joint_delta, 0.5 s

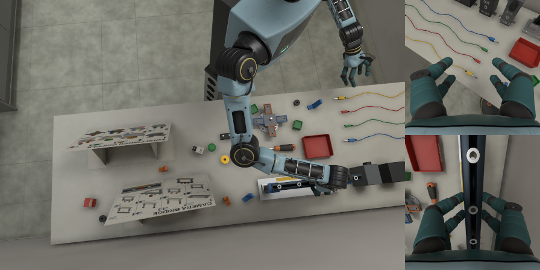R joints 40 31 -45 79 48 -86 70, 544 -206 226, 10 8 -99, 76 -65 2, 23, tips 19 -18 130, 19 21 131, -19 20 131, -19 -19 130. L joints -38 42 -1 125 14 -38 116, 399 291 209, 70 -10 -71, -15 -99 0, 67, tips 18 42 131, 19 -42 131, -19 -41 131, -19 43 131. Torso joints 930. Base. Camera 251 -576 1315, -15 18 -97, 73 68 1

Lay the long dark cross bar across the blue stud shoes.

R495498498495496509498485t500528486i500454468m500455466r500543470 L499500500500500500500501i500499500m500499500r500500500 B500500500
